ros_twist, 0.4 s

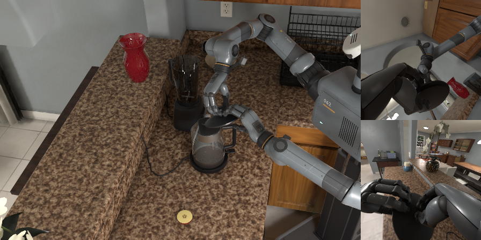R 493 -228 492, -2 49 -87, 100 4 0, 10, tips 17 37 123, 25 62 124, 6 65 124, -14 59 120. L 481 -174 487, 27 -86 -43, 0 45 -90, 43, tips 17 -17 124, 26 -77 125, 6 -77 125, -15 -77 121. Camera 1141 714 1540, -33 -65 -69, -86 51 -7

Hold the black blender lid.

right_twist: {linear: {x: 0.001, y: 0.001, z: 0.000}, angular: {x: 0.00, y: 0.00, z: 0.00}}
right_gripper: {position: 0.000}
right_thumb: {thumb_x: 0.000, thumb_y: 0.000, thumb_z: 0.000}
right_index: {index_x: 0.000, index_y: 0.000, index_z: 0.000}
right_middle: {middle_x: 0.000, middle_y: 0.000, middle_z: 0.000}
right_ring: {ring_x: 0.000, ring_y: 0.000, ring_z: 0.000}
left_twist: {linear: {x: 0.000, y: 0.001, z: 0.000}, angular: {x: 0.00, y: 0.00, z: 0.00}}
left_gripper: {position: 0.034}
left_thumb: {thumb_x: 0.001, thumb_y: -0.016, thumb_z: 0.000}
left_index: {index_x: 0.000, index_y: 0.011, index_z: -0.001}
left_middle: {middle_x: 0.000, middle_y: 0.013, middle_z: 0.000}
left_ring: {ring_x: 0.001, ring_y: 0.013, ring_z: 0.000}
